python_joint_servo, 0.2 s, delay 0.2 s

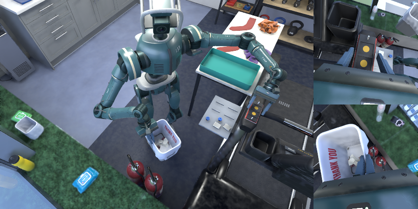R joints 21 48 -16 130 -136 99 35, 437 -271 1024, 47 4 -88, 8 -100 0, 5. L joints 94 60 -91 76 -56 65 -52, 578 304 1121, 30 -59 -75, -88 -48 2, 68. Torso joints 476. Base. Camera 807 -414 1990, -50 24 -83, 46 89 -2
right.servo_j([0.366, 0.829, -0.279, 2.264, -2.365, 1.726, 0.606])
right.gripper.move(0.005)
left.servo_j([1.639, 1.053, -1.590, 1.326, -0.981, 1.142, -0.908])
left.gripper.move(0.068)
torso.move(0.476)
base.move(0.000, 0.000, 0.000)

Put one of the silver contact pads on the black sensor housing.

right.servo_j([0.365, 0.830, -0.276, 2.265, -2.362, 1.725, 0.607])
right.gripper.move(0.004)
left.servo_j([1.697, 1.116, -1.581, 1.512, -1.029, 1.128, -0.757])
